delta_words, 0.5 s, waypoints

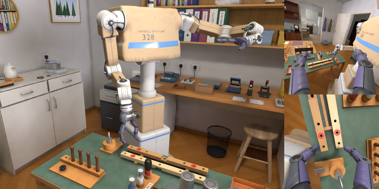R -55 566 945, 12 97 -20, -64 -8 -76, 69, tips 0 -43 146, 0 42 147. L 484 110 1190, -84 7 -54, -54 -22 81, 126, tips 0 75 146, 0 -74 147. Base. Camera 666, 0 33 95, 100 -1 0

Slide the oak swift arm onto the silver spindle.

R right 138 down 18 near 40 tipnear 7 ccw 14 tipright 18 close 1t500500500i500500500 L right 0 tipaway 0 B500500500
